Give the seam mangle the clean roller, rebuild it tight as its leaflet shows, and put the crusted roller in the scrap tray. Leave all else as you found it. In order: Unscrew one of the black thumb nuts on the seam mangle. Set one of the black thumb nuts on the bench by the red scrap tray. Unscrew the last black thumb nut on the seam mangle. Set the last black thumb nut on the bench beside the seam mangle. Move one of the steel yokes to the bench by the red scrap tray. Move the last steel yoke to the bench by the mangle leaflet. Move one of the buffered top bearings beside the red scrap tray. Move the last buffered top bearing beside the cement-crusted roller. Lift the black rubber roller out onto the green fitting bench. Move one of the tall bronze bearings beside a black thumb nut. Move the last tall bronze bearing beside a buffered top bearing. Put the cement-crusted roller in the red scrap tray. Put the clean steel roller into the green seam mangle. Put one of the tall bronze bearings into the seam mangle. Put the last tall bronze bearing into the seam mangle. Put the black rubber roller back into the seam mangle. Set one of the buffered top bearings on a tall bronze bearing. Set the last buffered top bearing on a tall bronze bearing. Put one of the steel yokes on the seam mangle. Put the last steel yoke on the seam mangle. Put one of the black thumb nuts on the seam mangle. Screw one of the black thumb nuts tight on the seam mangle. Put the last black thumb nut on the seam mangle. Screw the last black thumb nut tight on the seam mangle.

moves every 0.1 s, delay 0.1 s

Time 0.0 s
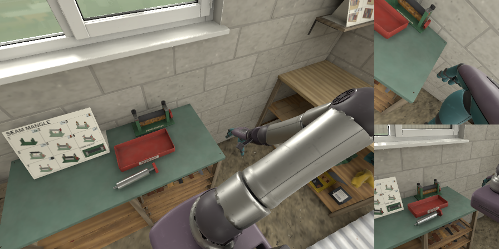C551 R560694372500600500452500588096t515488623i521606624m504606625r487607622l472604602e580566306

R499499499
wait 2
Re495500500
Re491500499
Re488500499
Re486500499
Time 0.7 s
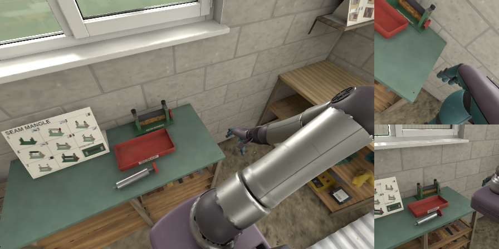C551 R560692372500600500452500588096t515488623i521606624m504606625r487607622l472604602e579564306

Re484500499
Re481501498
Re479502497
R500499499e477503496
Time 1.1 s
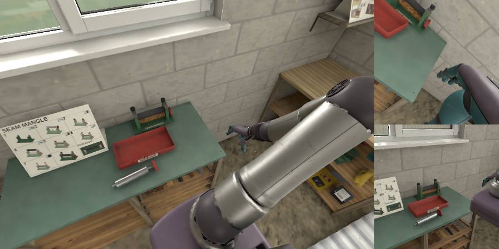C551 R560686372500600500452500588096t515488623i521606624m504606625r487607622l472604602e574558305

Re476504495
Re475506494
Re475507493
Re475509492
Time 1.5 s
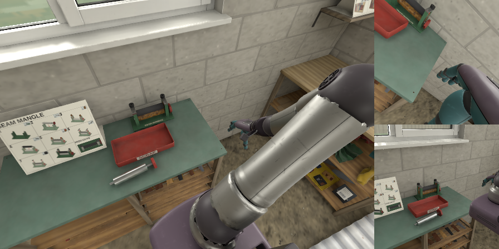C551 R560678372500600500452500588096t515488623i521606624m504606625r487607622l472604602e567551304

Re475510491
Re476512491
R499499500e477513490
Re478514490
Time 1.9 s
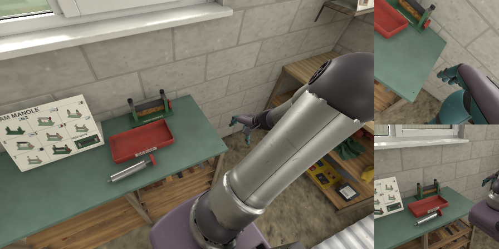C551 R560668372500600500452500588096t515488623i521606624m504606625r487607622l472604602e558546301

Re478515490
Re479516490
R499500499e480516490
Re483516490
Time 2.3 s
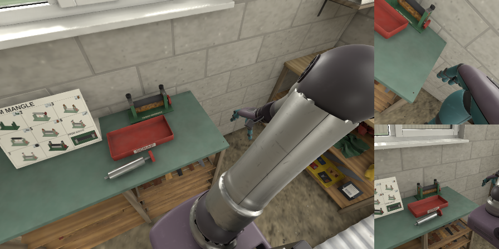C551 R560659372500600500452500588096t515488623i521606624m504606625r487607622l472604602e551541297

Re485514491
Re488513493
Re490511494
Re492510495
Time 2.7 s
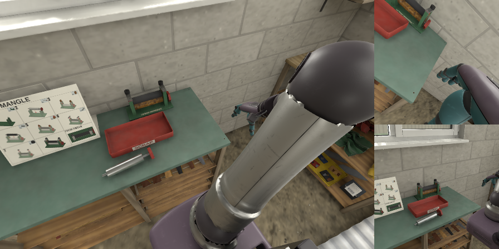C551 R560652372500600500452500588096t515488623i521606624m504606625r487607622l472604602e546539294

R500501499
Re496505498
hold
hold
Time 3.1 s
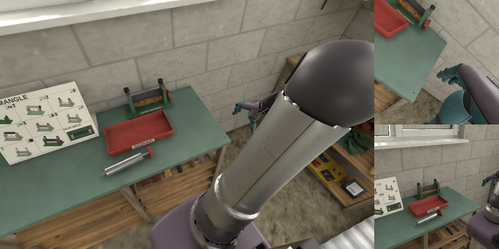C551 R560649372500600500452500588096t515488623i521606624m504606625r487607622l472604602e544538293

hold
hold
B502498499
B508491496
B518479492
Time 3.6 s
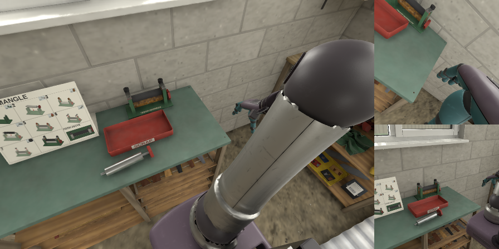C551 R560648372500600500452500588096t515488623i521606624m504606625r487607622l472604602e543538293

R501501503 B528468489
B535461486
B537458485
B535460485
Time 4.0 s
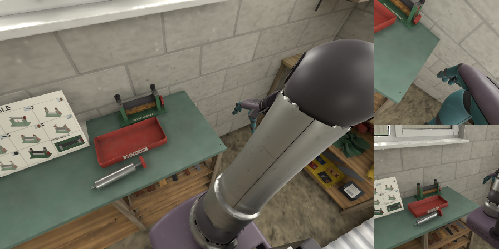C551 R560648373500600500452500588096t515488623i521606624m504606625r487607622l472604602e543539293

B529467487
B521477491
B510488496
hold
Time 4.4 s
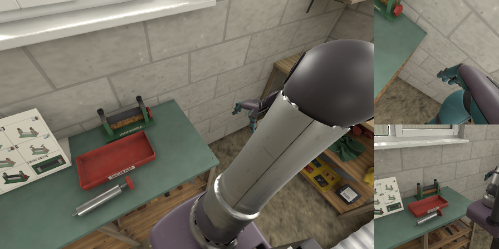C551 R559649372500600500452500588096t515488623i521606624m504606625r487607622l472604602e543539291

hold
hold
hold
hold
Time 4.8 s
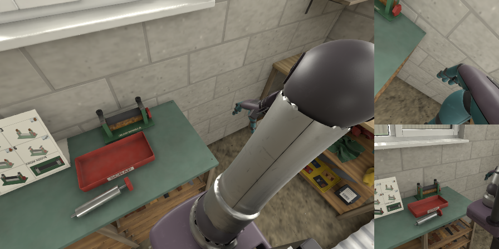C551 R560648372500600500452500588096t515488623i521606624m504606625r487607622l472604602e543538293

hold
hold
hold
Rr500497501
Ri501500500m501500500r500476499l501488505
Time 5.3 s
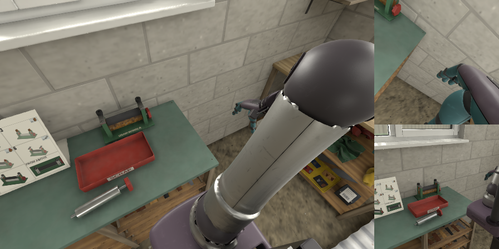C551 R560649372500600500452500588096t515488623i521606624m504606625r487607622l472604602e543539293

Ri502500500m502500500r501442481l504457504
Rr502440455l507437481
Ri502500500r503461449l506450456
Rr502489464l503478458
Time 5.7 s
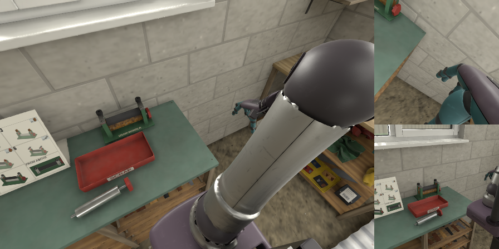C551 R560649372500600500452500588096t515488623i523605624m506606625r489544591l477549597e543539293

Rl500499477
Rl500500494
R497500501t500508501i500489501m500492500r500500498l500500495
R489499506t500512501i500485501m500488500
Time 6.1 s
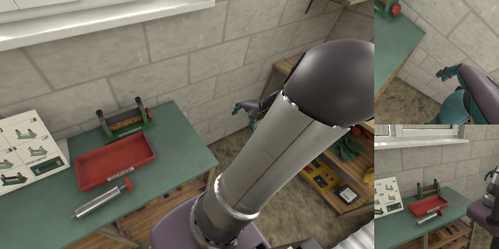C551 R560649372500600500452500588096t515488623i524605624m506606625r490540567l478539563e543539293

R476499513t500513501i500487500m500488500
R461498522t500512500i500489500m500488500
R448498528t500513500i500488500m500488500
R440498533t500513500i500488500m500488500
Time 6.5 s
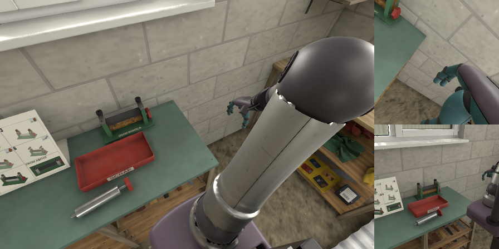C551 R551648377500600500452500588070t515504624i524587625m506590625r490540566l478539559e542538294

R436498535t500512500i500489500m501488500
R434498537500501500500t500510500i500495500m501489500
R433498536t500503500i500496500m500495500
R432498535501501500500t500502500m500496500
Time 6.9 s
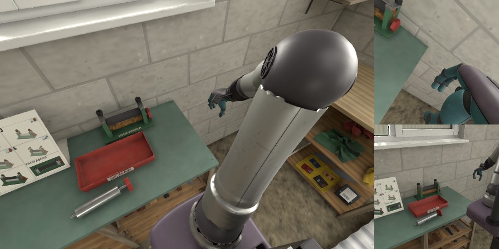C551 R530648389500600499453501588042t515518624i524575625m507576625r490540566l478539559e538539299

R432498533
R430499529t501511498i499494499m500493498r500501498l501500499
R429500525501502500500t500502500i500499500m500499500r500501500l501500500
R430501519501505500500i500501500m500501500
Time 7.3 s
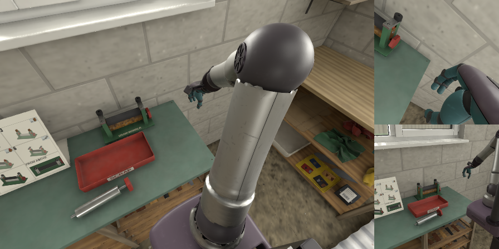C551 R507648400500600499453501588033t516523624i523571625m506571624r490540565l479539559e531540308

R431501515501510500500r500500501
R432502510501514500500e441505506
R432502505501517500500e436506500
R432503501501518500500e433509494
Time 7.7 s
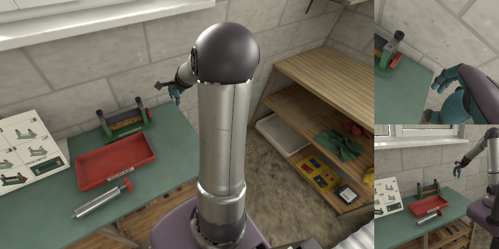C551 R484649405500600499464501593038t515521624i524573625m507573625r490540566l479539559e515542313

R433503498501518500500e430513489
R433504496501518500500
R433503494501518500500
R432504493501519500500
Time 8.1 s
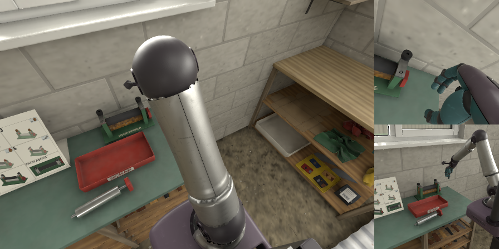C551 R462650405501600499484501599038t515520624i524573625m507573625r490540566l479539559e493546310

R432504493501519501500
R432504493501518500500
R433504493500518500500
R434505493500518500500
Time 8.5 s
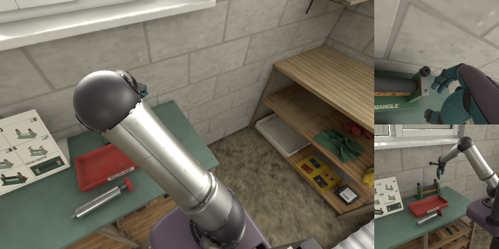C551 R439652403500600500505500600038t515520624i524573625m507573625r490540566l479539559e470556303

R434505493500518500500
R435505494501518500500
R435505494501517500500
R436506494500517501500
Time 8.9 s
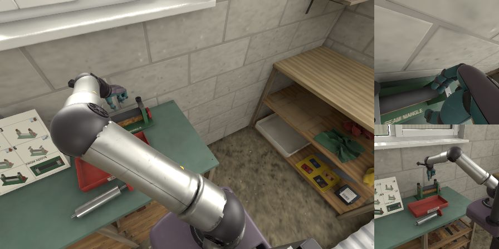C551 R417653401501600500526500596038t515520624i524573625m507573625r490540566l479539559e454570300

R442505494500516501500
R453504495500513501500
R467503495500509500500
R482501497500505500500
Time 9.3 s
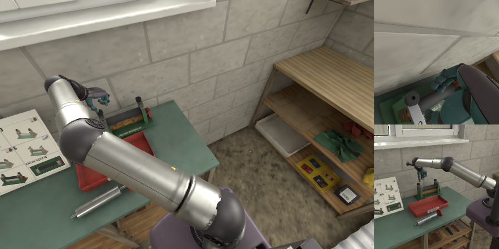C551 R397655400500600500543500590038t515520624i524573625m507573625r490540566l479539559e446588305

hold
hold
hold
hold
hold
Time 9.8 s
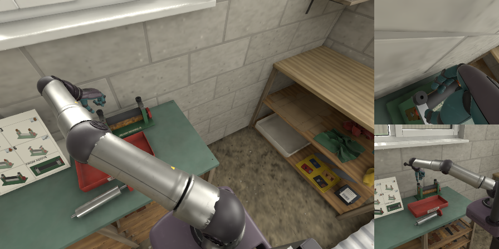C551 R394656399501600500546500589038t515520624i524573625m507573625r490540566l479539559e445593309

hold
R503498499
hold
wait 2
R498504504500502500500
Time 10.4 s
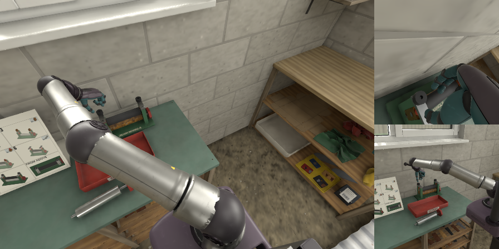C551 R394656399500600500546500589038t515520624i524573625m507573625r490540566l479539559e445593309

R495510508500504501500
R495518508500504501500
R497521505500503500500
R499520501
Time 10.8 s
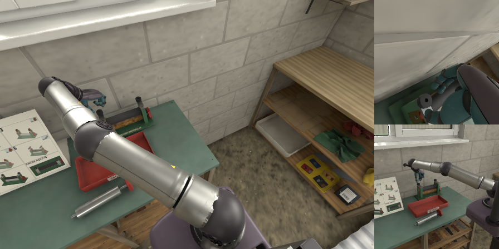C551 R393660401500600500549500587038t515520624i524573625m507573625r490540566l479539559e445598313

R500515500
R501509500
R502504500
hold
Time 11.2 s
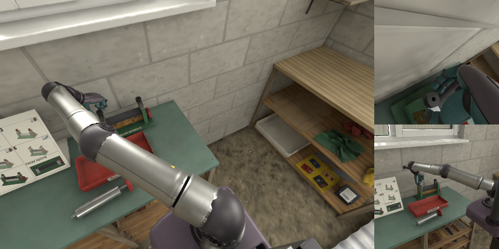C551 R392665402501600500550499587038t515520624i524573625m507573625r490540566l479539559e445603315

hold
hold
Rt500506500i500494500m500494500
Ri500489500m500490500
R502499499500499501500i500493500m500495500
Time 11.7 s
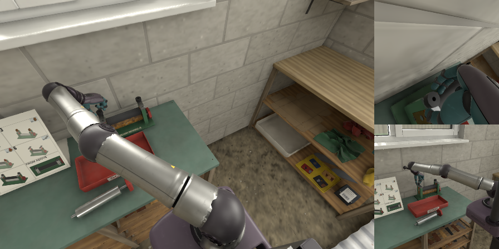C551 R392665402501600500550500587032t515523624i524570625m507570625r490540566l479539559e445603315

R501499499500497501500t500505500i500495500m500495500
R501499499500493500500t500504500i500501500m500501500
R501499499500486500500t500502500
R501499499500471500500t501517495i499490497m499491497r500500499l500500499
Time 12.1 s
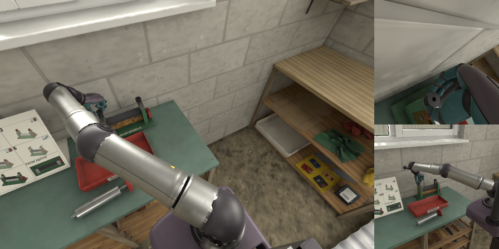C551 R392665402500600500545500589025t515527625i524566626m507567626r490540566l479539559e445602314

R502499499500456500500t503532487i497482494m499482493r500500497l500500497
R502499499500445500500t505540480i497478492m499478490
R502499499500440501500t504537482i497481493m499481491r500500497
R502500499500438501500t503535484m499481491r500500497l501501497
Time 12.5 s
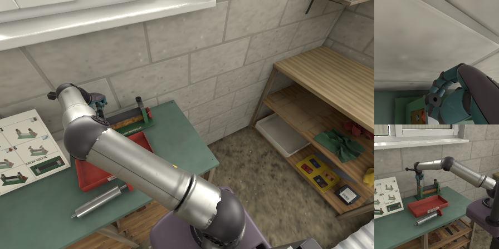C551 R392665402501600499497501600019t517530624i524563625m506565625r490540563l479539557e447588308

R502500499500440501500t501531486i497483494m499483492
R502498500501455501500t500527489i498485495m501486494r500500497
R501498500501474501500t499523492i498488497m501488496r500500497l500500498
Rt499520493i498489497m501490496l500500498
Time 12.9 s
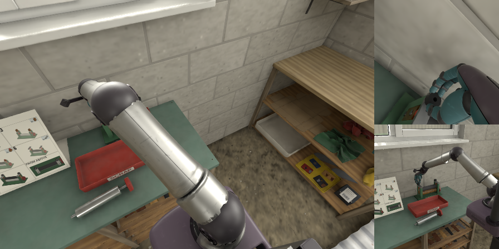C551 R391665401501600499440501580019t517529624i524563625m506565625r491540560l479540554e462574321

Rt499519494i498491497m500491497r499501497
Rt500516495i499493498m500492497l500501499
Rt500515496i499494498l500501499
R502499500t500509498i499496499m500495498
Rt500502500i500499500m500499500r500500501l500499500
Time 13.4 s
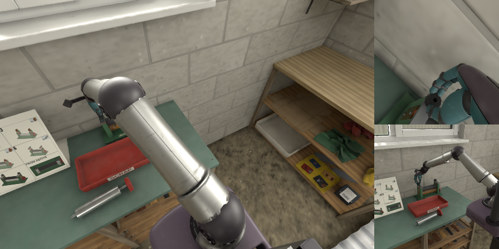C551 R391665401500600500435500576022t515527625i524563625m506565625r490541557l479541552e465574324

Rt500499500i500502500m500502500
Rt500497500i500504500m500504500
Rt500495500i500507500m500506500r500499501l501500502
Ri500507500m500505500r500499504
Rt500498500i500504500m500502500l501499505
Rr500499503l500499503
